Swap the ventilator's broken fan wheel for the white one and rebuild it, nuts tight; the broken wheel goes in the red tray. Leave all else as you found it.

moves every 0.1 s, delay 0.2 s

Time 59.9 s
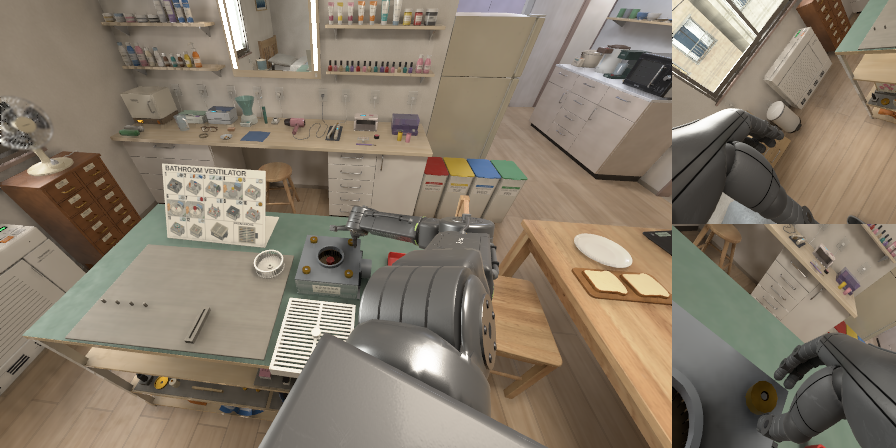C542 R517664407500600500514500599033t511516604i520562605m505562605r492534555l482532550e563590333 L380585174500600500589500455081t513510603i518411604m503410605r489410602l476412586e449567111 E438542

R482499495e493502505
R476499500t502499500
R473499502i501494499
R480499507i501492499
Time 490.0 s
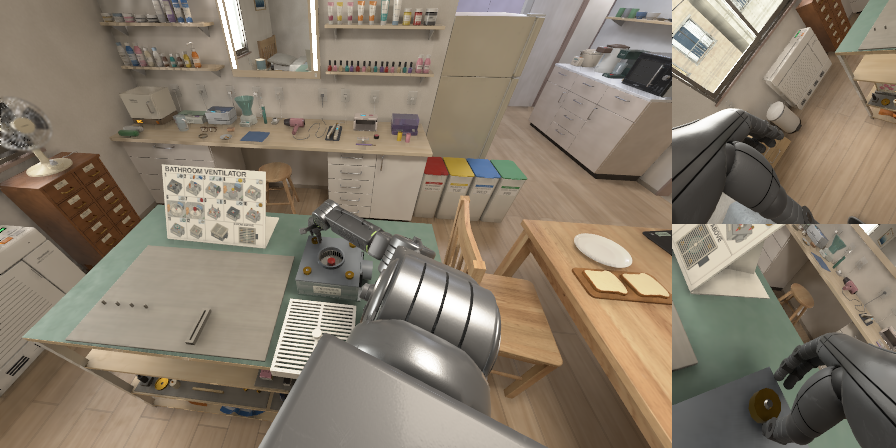C542 R479665412501600500461500592037t506512604i520562605m505562605r492534555l482533550e535606335 L380586174500600500589500455081t513510603i518411604m503410605r489410602l476412586e449567111 E438542

R500499479t509509499
R507499480t502503500
R515500489t499500500
R521500500t497498500
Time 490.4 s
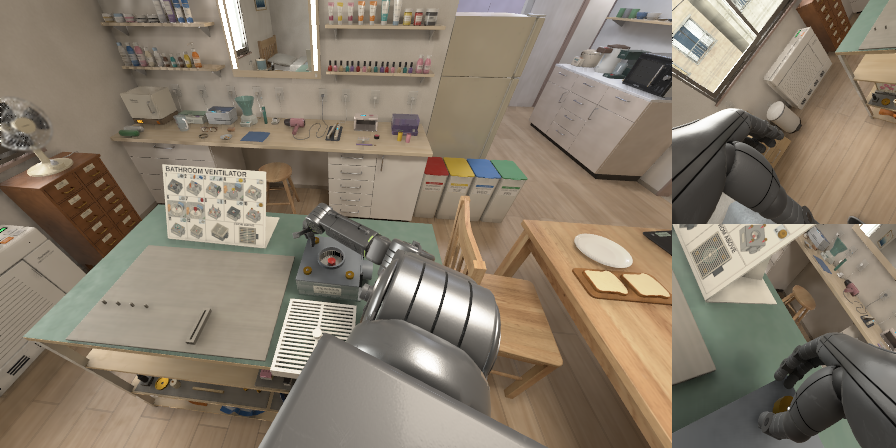C542 R477665408500600501461500592032t515517604i519562605m505562605r492534555l482533550e538607333 L380586174500600500589500455081t513510603i518411604m503410605r489410602l476412586e450567111 E438542

R525500506
R527500508t499499500m499494499
R522500505m499491498
R515500502m499492499
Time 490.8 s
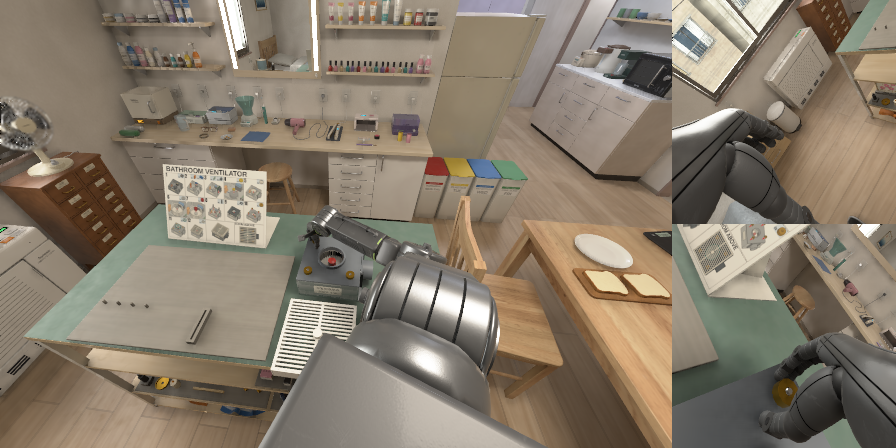C542 R482665406500600501460499592036t513517604i520563605m506569606r492534555l482533550e543606332 L381586174500600500589500455081t513510603i518411604m503410605r489410602l476412586e450567111 E438542

Ri498491500m500498500
Ri499490499m500501500
Ri499490499
Ri500492499
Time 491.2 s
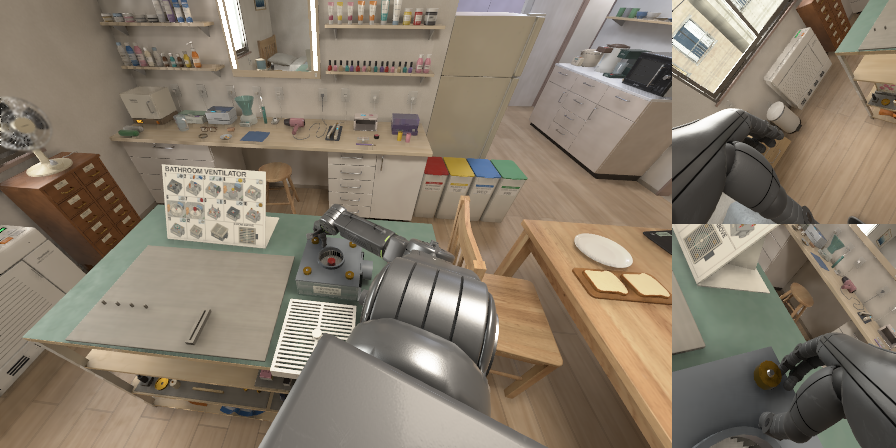C542 R486665408500600501461499592035t513516604i520568606m505560605r492534555l482533550e545605332 L380586174500600500589500455081t513510603i518411604m503410605r489410602l476412586e450567111 E438542

R498499502i500492499
R496499508
R493499514i501493499
R490499517
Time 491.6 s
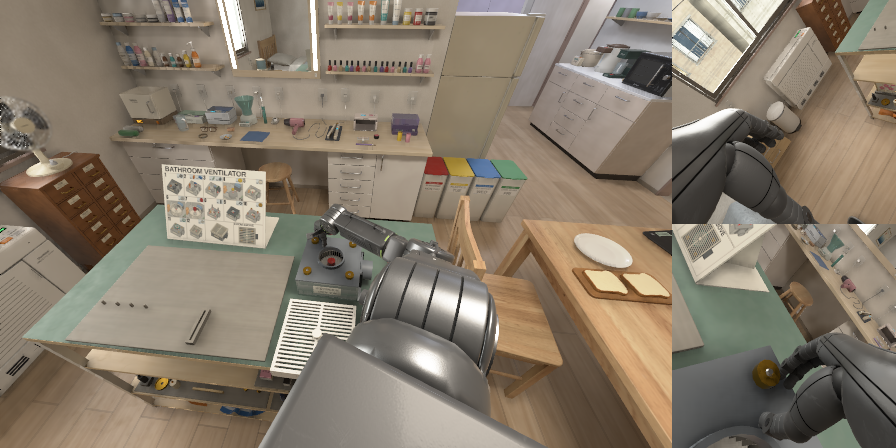C542 R487665408500600501461500592033t513516604i519563605m505562605r492534555l482533550e545605332 L380586174500600500589500455081t513510603i518411604m503410605r489410602l476412586e450567111 E438542

R486499514
R484499505i500503500
R482499497i500505500
R480499493i500505501
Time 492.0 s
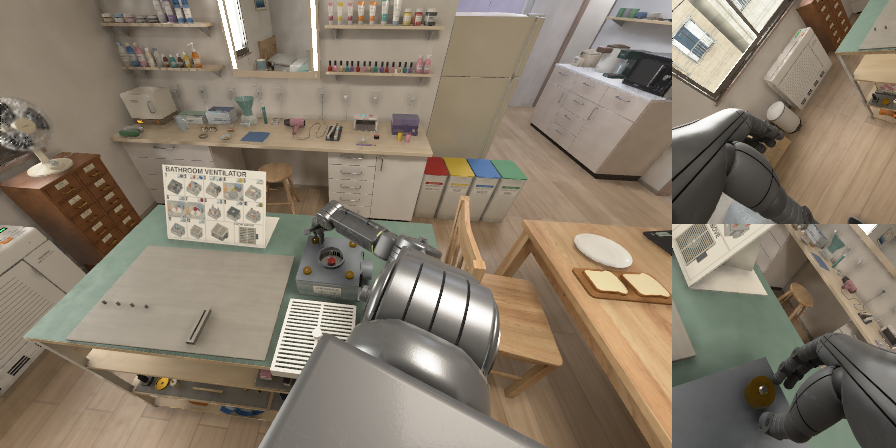C542 R483665413500600500461500592030t513516604i520556605m505562605r492534555l482533550e539605335 L380586174500600500589500455081t513510603i518411604m503410605r489410602l476412586e449567111 E438542

R482499489t505505501
R488499485t507507500
R496499481t509510500
R504500479
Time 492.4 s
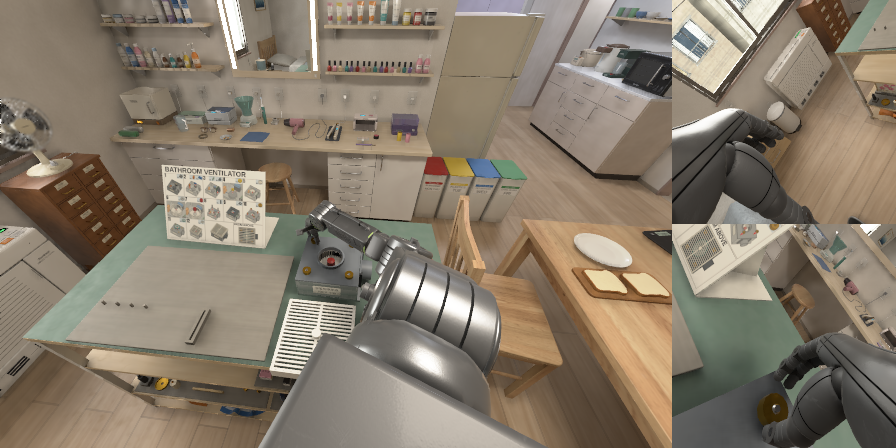C542 R477665411500600500461500592037t510511605i520562605m505562605r492534555l482533550e535606334 L380586174500600500589500455081t513510603i518411604m503410605r489410602l476412586e449567111 E438542

R512499484t500501500e521498495
R518499494t498498500
R523499503
R527500508
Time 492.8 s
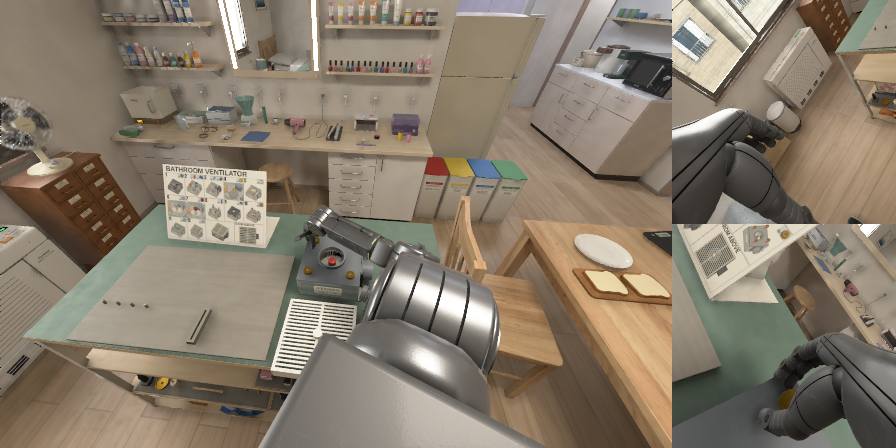C542 R478665406500600501461499592030t515519604i520562606m505562605r492534555l482533550e541607332 L380586174500600500589500455081t513510603i518411604m503410605r489410602l476412586e450567111 E438542

R524500511m498492499
R515500514m499491499
R502500512i497493499
R488499505i499494499m501500500
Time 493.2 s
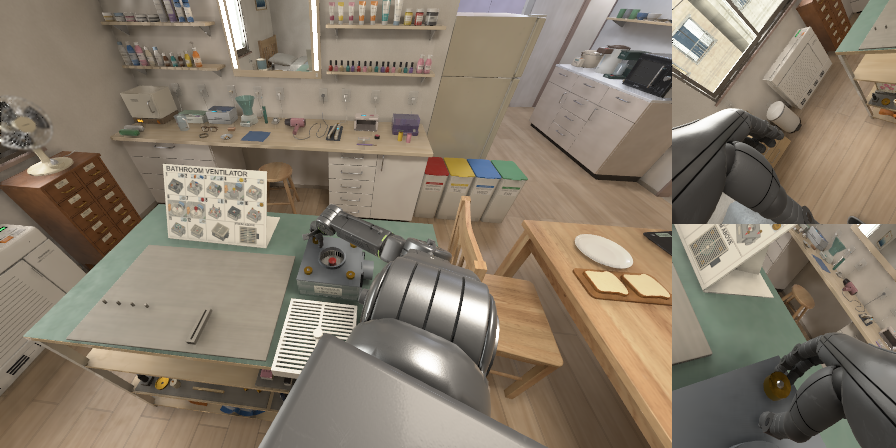C542 R485665407500600501460499592037t513517604i522568606m505564605r492534555l482533550e546605333 L381586174500600500589500454081t513510603i518411604m503410605r489410602l476412586e451567111 E438542

R483500498500492500500i500499499m500502500
R487500496500476500500i500501500
R494500497500461500500
R500499500500453501500
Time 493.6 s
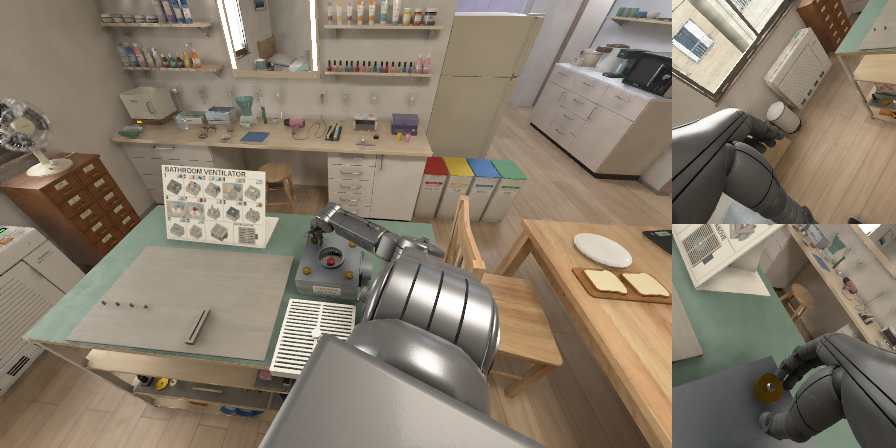C542 R482665410500600500457500590032t513516604i520561605m505561605r492534555l482533550e541604335 L380586174500600500589500455081t513510603i518411604m503410605r489410602l476412586e449567111 E438542

R503498501500450501500
R503498502500449501500
R500497501501457502500
R498497499501472502500
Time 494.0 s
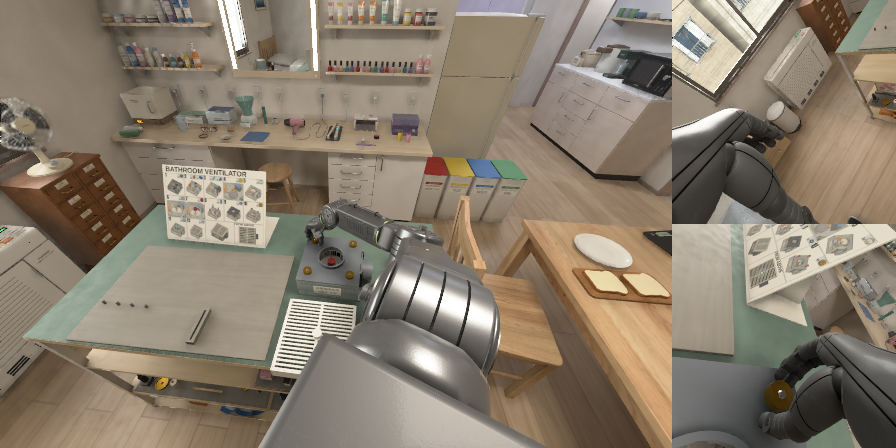C542 R481666409501600499422501563033t513516604i519562605m505562605r492534555l482533550e540600338 L380586174500600500589500455081t513510603i518411604m503410605r489410602l476412586e449567111 E438542

hold
hold
hold
hold
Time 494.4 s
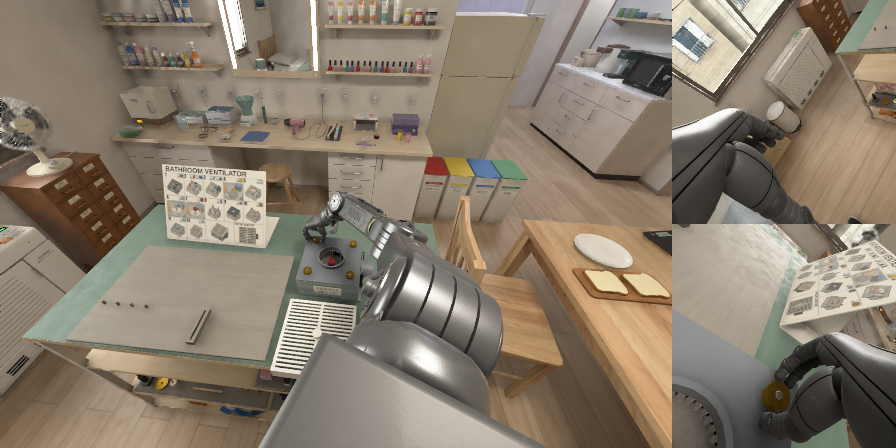C542 R481665409500600500405500530033t513516604i519562605m505562605r492534555l482533550e533599341 L380586174500600500589500455081t513510603i518411604m503410605r489410602l476412586e450567111 E438542

R501500500t500503500i500498500m500498500
R500501500499501500500t500505500i500496500m500495500
hold
R500500499500501500500t500504500i500496500m500495500
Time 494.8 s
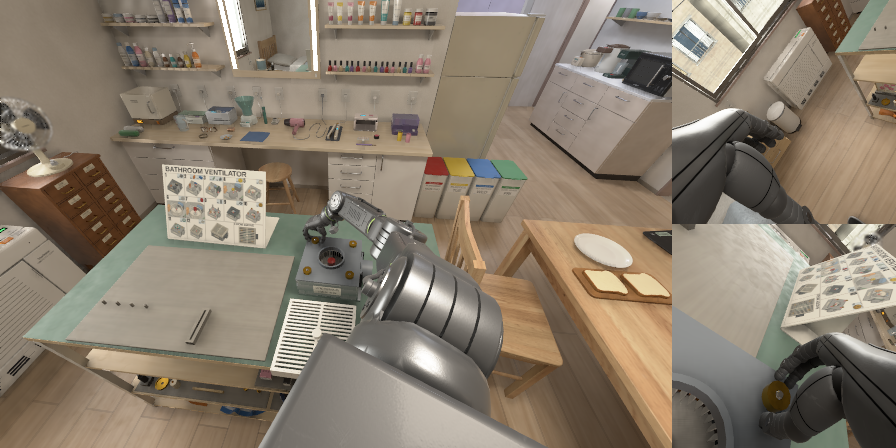C542 R481665409500600500404500529032t513517604i519562605m505561605r492534555l482533550e532599341 L380586174500600500589500455081t513510603i518411604m503410605r489410602l476412586e449567111 E438542

R501499499500502500500t500499500i500496500m500495500
R501499499500503500500i500496500
R501499499500506500500i500496500m500501500
R501499499500511500500t500506499i500498500m500497499
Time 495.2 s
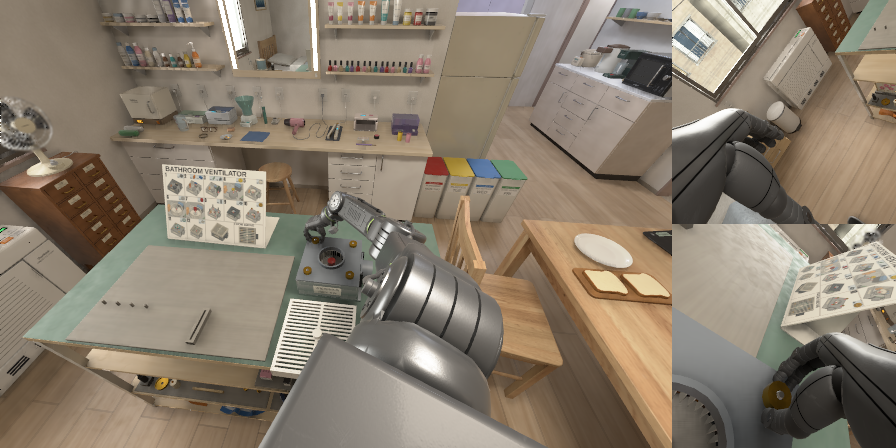C542 R481665409500600500405500530024t513520605i519557605m505556605r492534555l482533550e532599341 L380586174500600500589500455081t513510603i518411604m503410605r489410602l476412586e450567111 E438542

R502499500500525499500t501518496i499493498m500492497r500500498l501500499
R502499500500536500500t503526491i499489496m500487494l501500498
R501499499501532501500t502521493i499490496m499488495r500500497
Rt503522492i498488496m499486494l501500498
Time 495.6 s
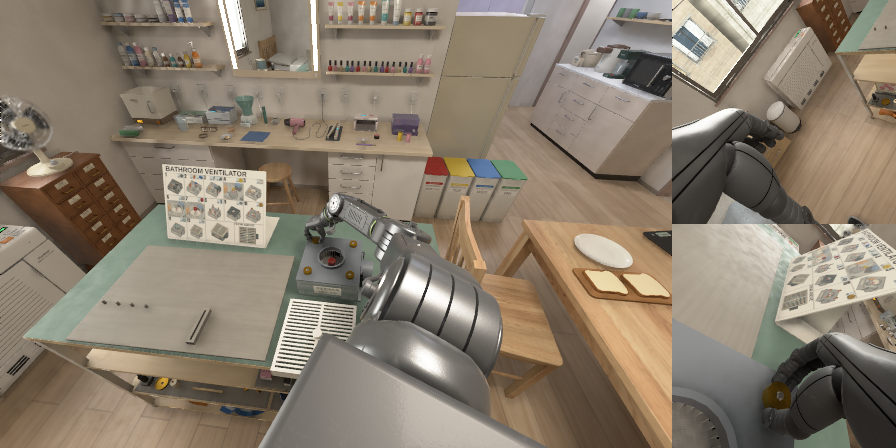C542 R481665409501600499409501542021t512522604i520555605m505556605r492534555l482533549e536599340 L380586174500600500589500455081t513510603i518411604m503410605r489410602l476412586e450567111 E438542

Rt505524491i497488496m499484493r500500498l500500498
Rt507526490r500500498
Rt508526490i498488496r500500498l500500498
Rr500500498
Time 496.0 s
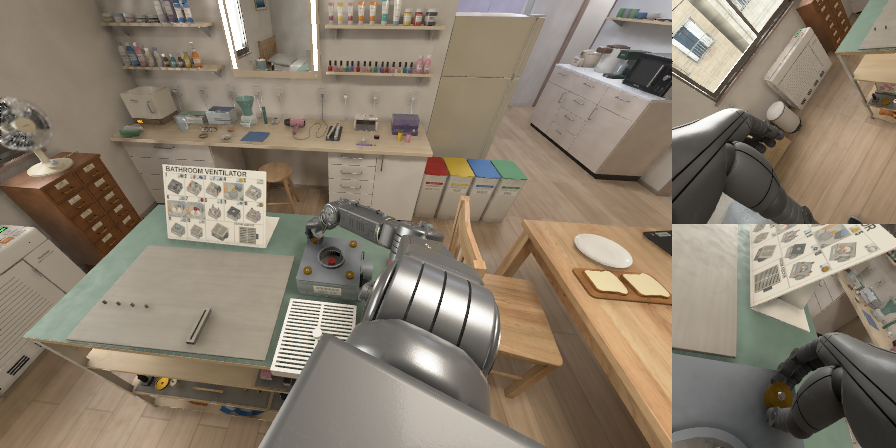C542 R481666409500600500424500565019t509523604i520554605m506556605r492534552l483533547e542598339 L380586174500600500589500455081t513510603i518411604m503410605r489410602l476412586e450567111 E438542

R502499501500511500500
R501499500499528499500t508526490m498483493r500500498l500501498
R501499500500536500500
R501499500501529500500
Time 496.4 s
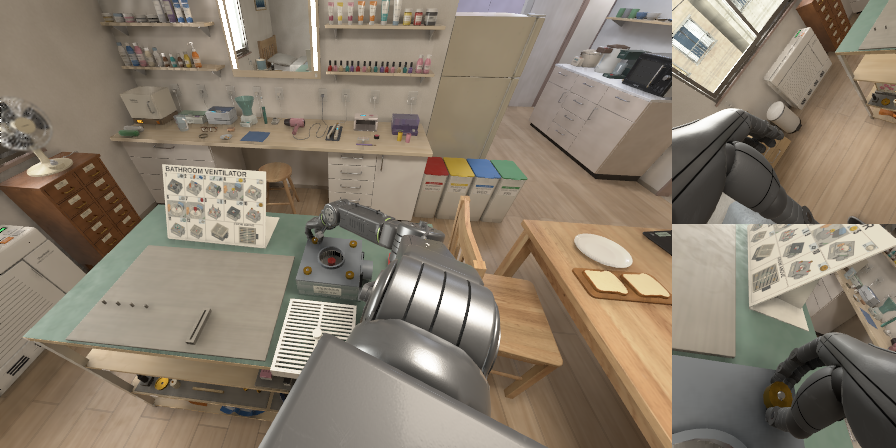C542 R481666409500600500426500567019t510523604i521554605m507556605r492534550l482533545e542598339 L380586174500600500589500455081t513510603i518411604m503410605r489410602l476412586e450567111 E438542

Rt510526489m498483492r500501499l500501499
hold
Rt512526489
hold
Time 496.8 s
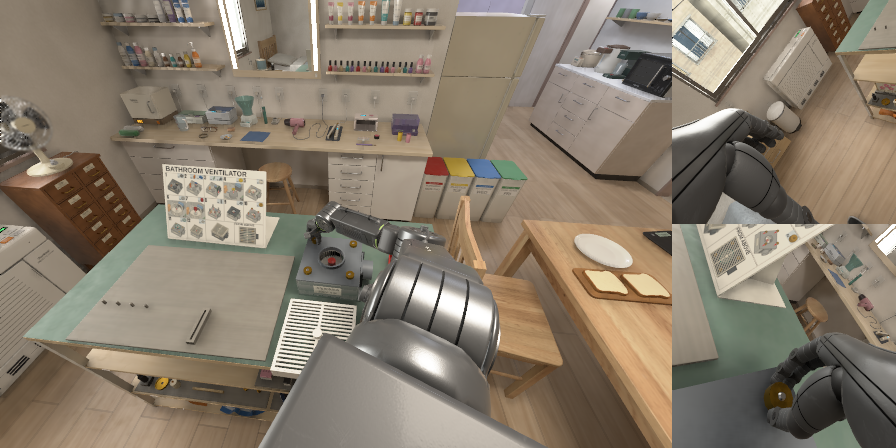C542 R481666409500600500451500587018t508524604i521553605m505556605r492534548l482534543e543600337 L380586174500600500589500455081t513510603i518411604m503410605r489410602l476412586e450567111 E438542

R502499501500503500500t512525489i496487495m501485493r500501499
R501499500500518500500
R501499500500535500500
R501498500500535501500
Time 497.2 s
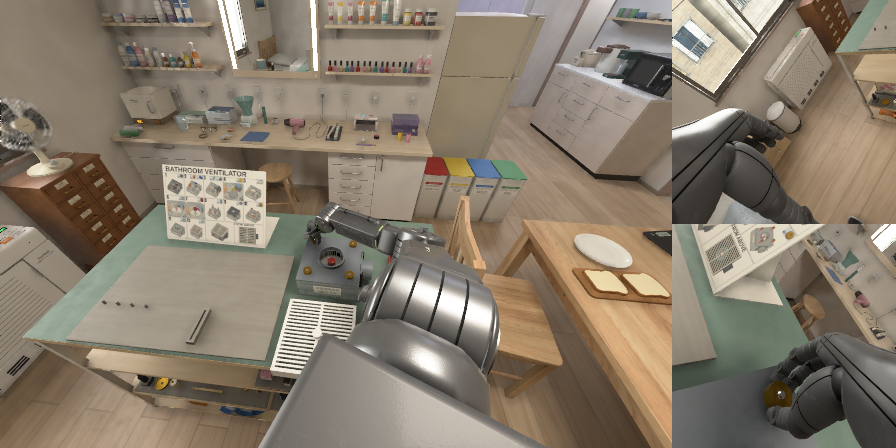C542 R481666409500600500452500587017t509524603i521554605m504555605r492535548l482535543e542601337 L380586174500600500589500455081t513510603i518411604m503410605r489410602l476412586e450567111 E438542

Rt512526489r499501500
hold
hold
hold
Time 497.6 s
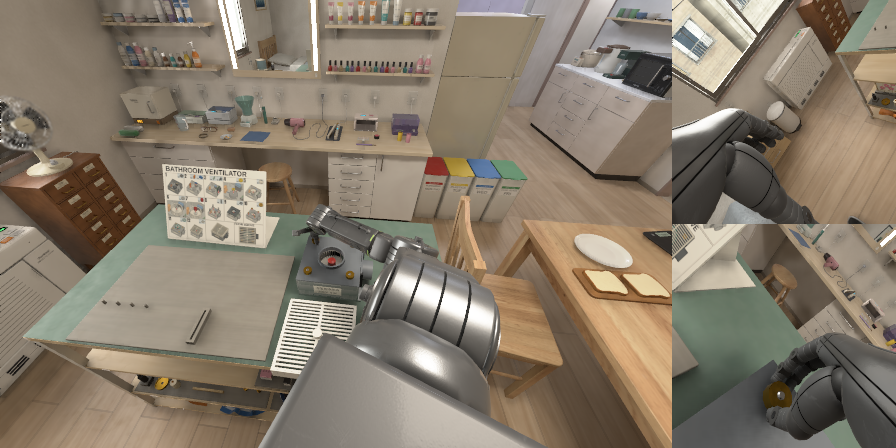C542 R481665409500600500481500598018t510524603i520554605m505554605r492536547l482535543e539605334 L380586174500600500589500455081t513510603i518411604m503410605r489410602l476412586e450567111 E438542

Rt513527489m499486494
hold
hold
hold
R500498499
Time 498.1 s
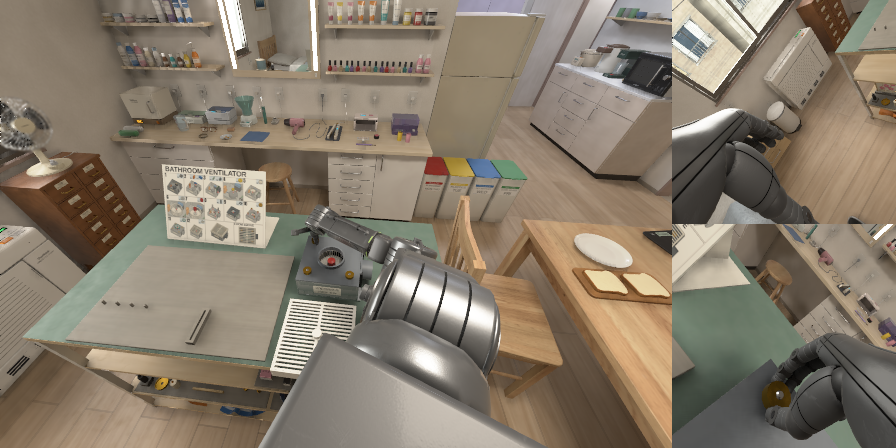C542 R481665409499600500483500599018t511523604i520554605m505554605r491536547l482535543e538606334 L380586174500600500589500455081t513510603i518411604m503410605r489410602l476412586e449567111 E438542

hold
Rt514527488m500487494
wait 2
Rt508516495i499492497m499493497
Rt500502500i500499500m500499500
Rt500499500i500501500m500501500
R500498498t501499500i500502500m500501500
Rt501499500i500502500m500502500
Rt501498500i500502500m500502500
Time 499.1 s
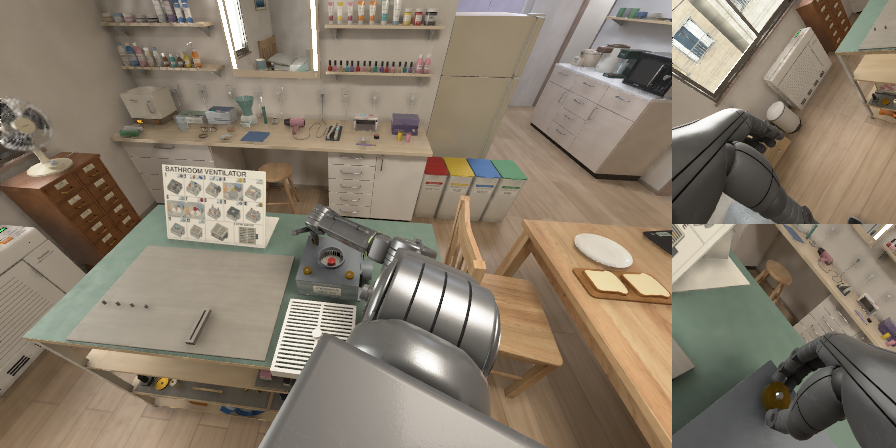C542 R481665409499600500484500599022t509521604i520556605m505555605r491536547l482535543e538606334 L380586174500600500589500455081t513510603i518411604m503410605r489410602l476412586e449567111 E438542

Rt502492500i500507500m500507499r500500501l500499502
Rt502494500m500508499r500498505l500498505
Ri500504500m500506500r500499503l500499503
Rm500502500r500498505
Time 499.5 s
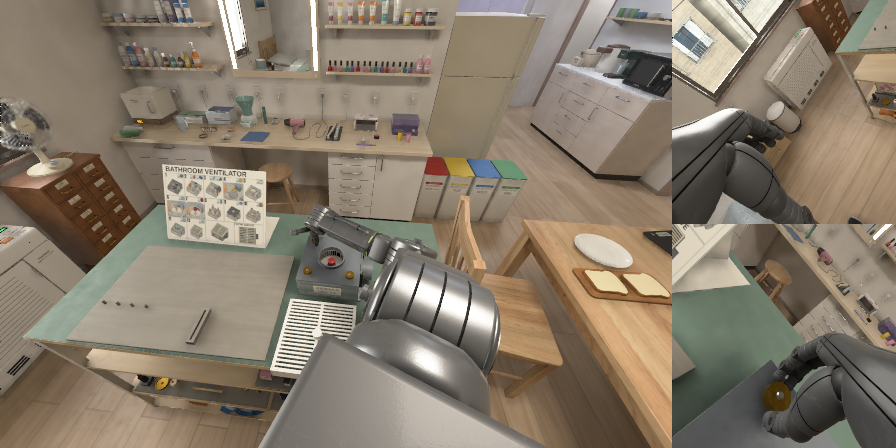C542 R481665409499600500484500599031t511517604i520561605m505561605r491536548l482534544e538606334 L380586174500600500589500455081t513510603i518411604m503410605r489410602l476412586e450567111 E438542

Rr500499504l501500501
Rm500499500
hold
Rr500500501l500500501
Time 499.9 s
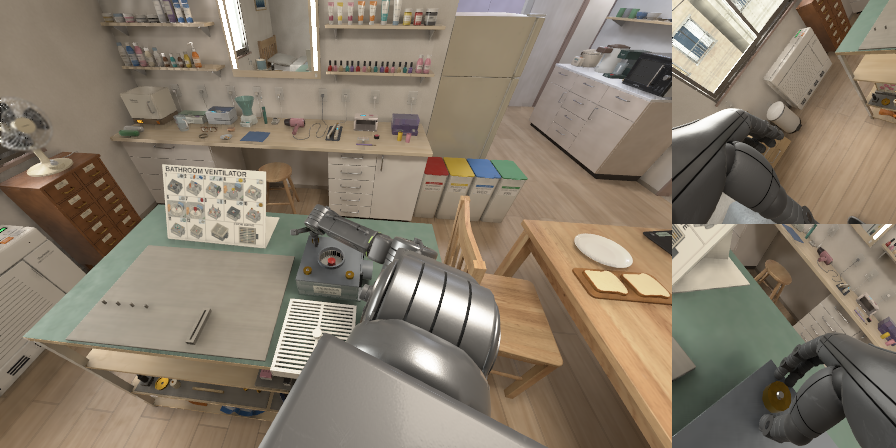C542 R481665409499600500484500599036t512515604i520563605m505564605r491534555l482533547e538606334 L380586174500600500589500455081t513510603i518411604m503410605r489410602l476412586e450567111 E438542

Rl500500501
Rl500500501
Rl500500501
Rl500500501
R501499500
R502500500l501500501
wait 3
R501492500
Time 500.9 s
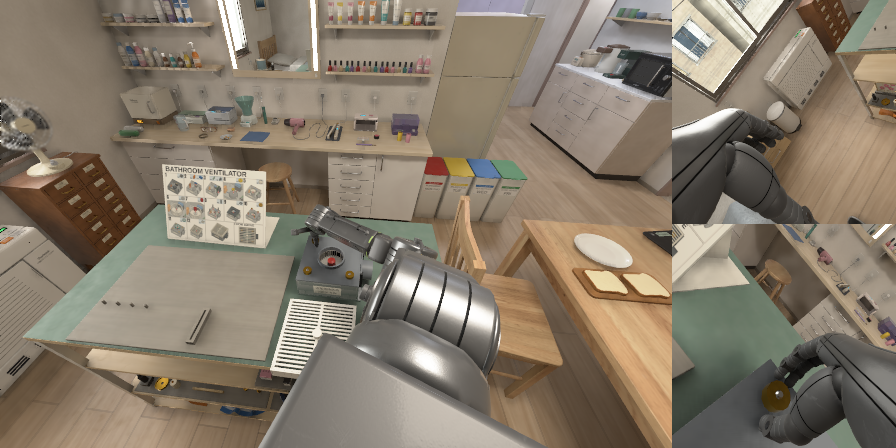C542 R481665409499600500484500599036t512515604i520563605m505564605r491534555l482533550e538606334 L380586174500600500589500455081t513510603i518411604m503410605r489410602l476412586e450567111 E438542

R501485499
R502477498
R506474494500498500500
R516477484500494500500
R526483473500490500500e545486489
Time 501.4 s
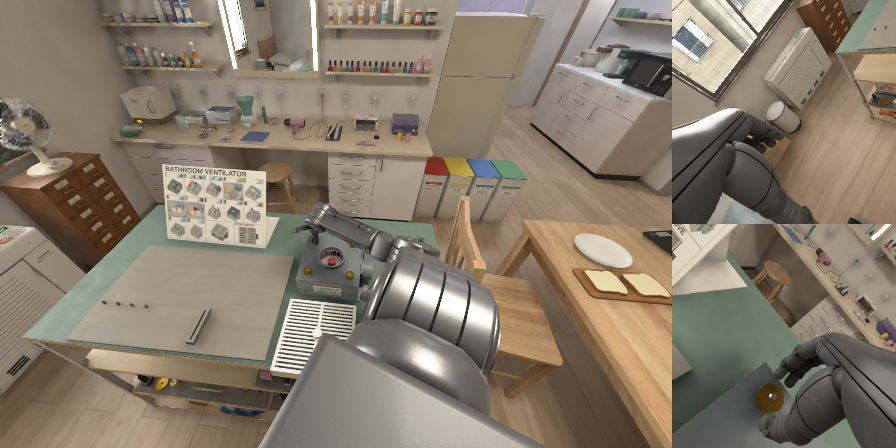C542 R481662409499600500484500599036t512515604i520563605m505564605r491534555l482533550e540604335 L380586174500600500589500455081t513510603i518411604m503410605r489410602l476412586e450567111 E438542

R535490462500486500500
R541496455500483500500
R544500451499482500500
R545502450499481499500
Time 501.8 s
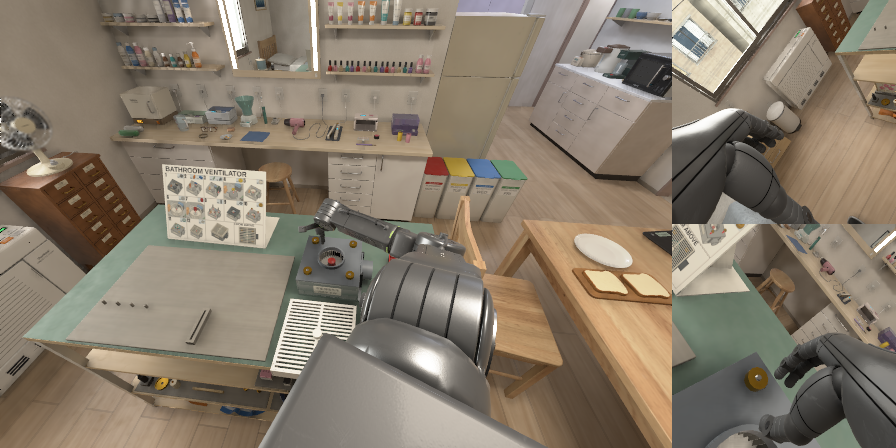C542 R488656402499600501475499597036t512515604i520563605m505564605r491534555l482533550e553600332 L380586174500600500589500454081t513510603i518411604m503410605r489410602l476412586e450567111 E438542

R546502450499481499500
R546502450500481499500e548482455
R547502450500481500500e542489447
R547502450500481500500e536495441
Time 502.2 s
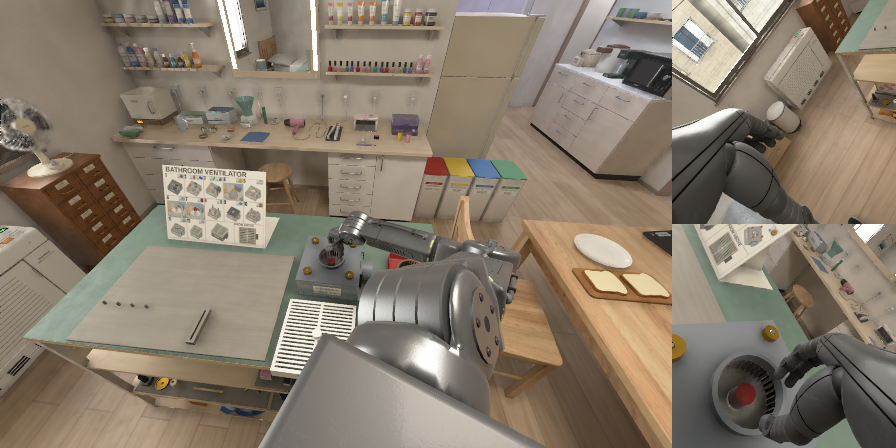C542 R504656385500600500453500588036t512515604i520563605m505564605r491534555l482533550e575593318 L380586174500600500589500455081t513510603i518411604m503410605r489410602l476412586e449567111 E438542

R547503450500481500500e531496438
R547506451500481500500e525495439
R544514454500481500500e517497444
R541523457499482500500e510501450
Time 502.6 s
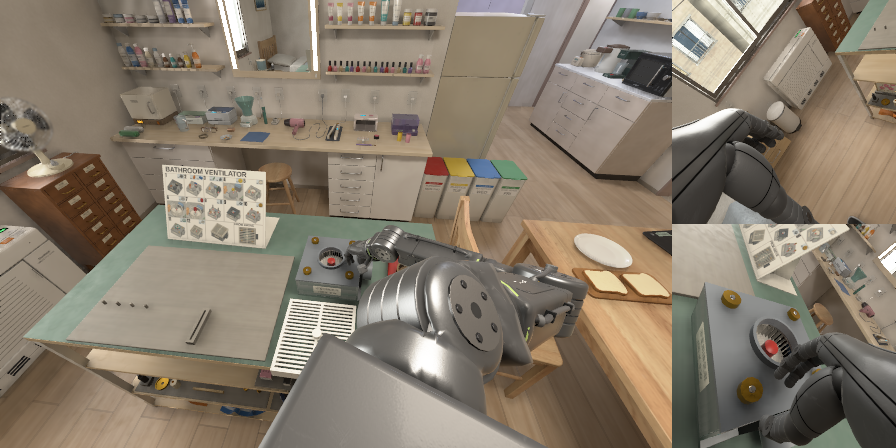C542 R517657371500600501437499578036t512515604i520563605m505564605r491534555l482533550e584592304 L380586174500600500589500455081t513510603i518411604m503410605r489410602l476412586e449567111 E438542

R535529464499483500500e502509458
R528531471500486500500e496515465
R520526479500489500500e492518472
R514521484500492500500e490518478
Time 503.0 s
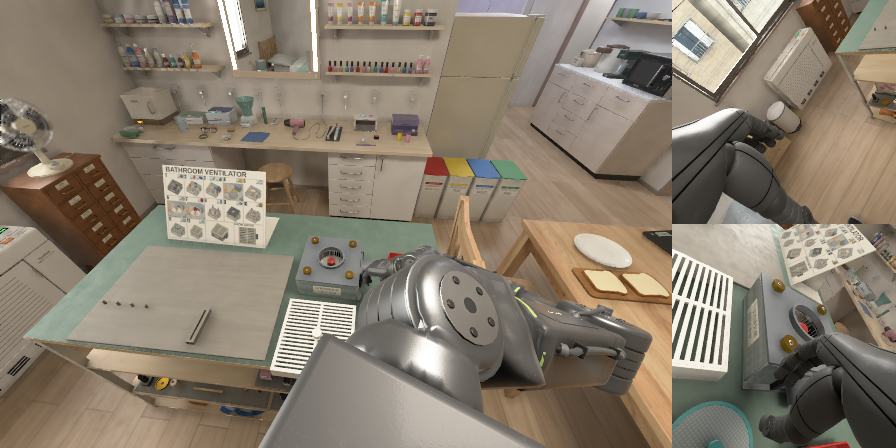C542 R530663357500600500423500563036t512515604i520563605m505564605r491534555l482533550e588592287 L380586174500600500589500455081t513510603i518411604m503410605r489410602l476412586e449567112 E438542

Re492513486
hold
hold
R500501500
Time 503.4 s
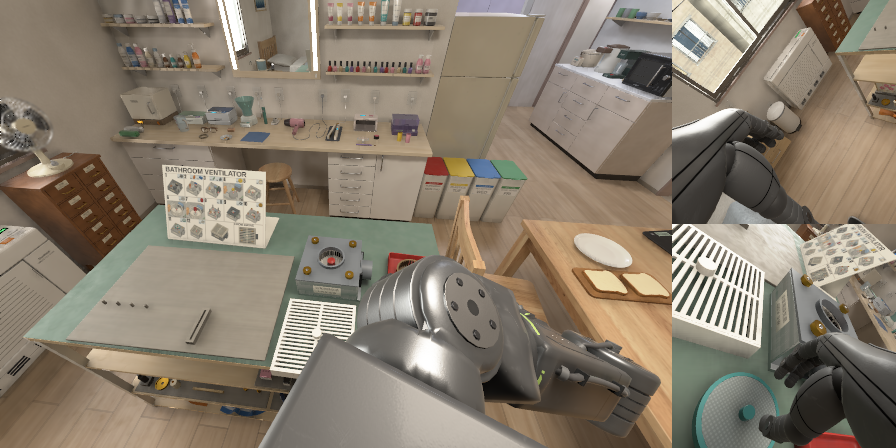C542 R536670351499600501416499555036t512515604i520563605m505564605r491534555l482533550e586598278 L380586174500600500589500455081t513510603i518411604m503410605r489410602l476412586e449567112 E438542

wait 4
R500500501
hold
hold
R500506501500499499500e496506500
R500513501e492512499
